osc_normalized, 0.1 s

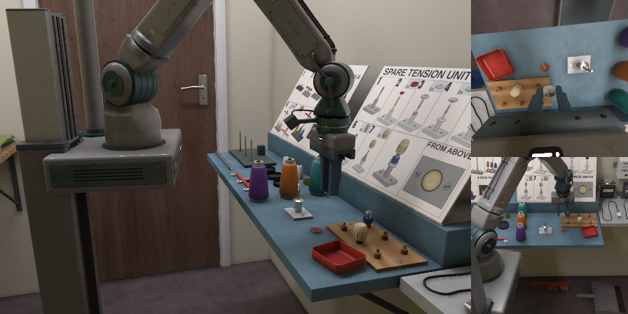R 509 -260 94, 0 0 -100, -17 99 0, 26. Base. Camera 255 -1034 365, 7 97 -25, 100 -7 -1

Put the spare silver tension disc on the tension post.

[-0.061, 0.086, 0.053, 0.000, 0.000, 0.000, 1.00, 0.000, 0.000, 0.000]
